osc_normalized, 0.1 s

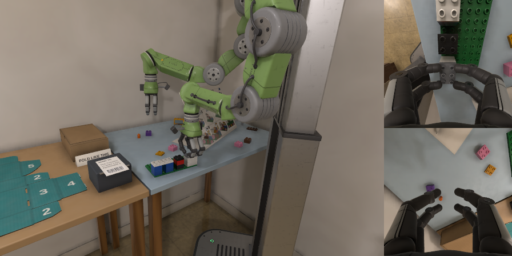R 499 -196 158, 0 0 -100, -30 95 0, 25, tips 18 -21 147, 18 21 147, -18 20 147, -18 -20 146. L 253 15 49, 0 0 -100, 68 -73 0, 20, tips 19 17 130, 18 -19 130, -18 -18 130, -18 17 129. Base. Camera 93 844 467, 18 -93 -34, -98 -20 3

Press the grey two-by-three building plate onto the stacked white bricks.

[-0.003, 0.001, 0.002, 0.000, 0.000, 0.000, 0.59, 0.000, 0.000, 0.000, 0.000, 0.000, 0.000, 0.000, 0.000, 0.000, 0.000, 0.000, 0.000, -0.001, -0.001, -0.007, 0.000, 0.000, 0.000, 0.92, 0.000, 0.000, 0.000, 0.000, 0.000, 0.000, 0.000, 0.000, 0.000, 0.000, 0.000, 0.000, 0.000, 0.000, 0.000]
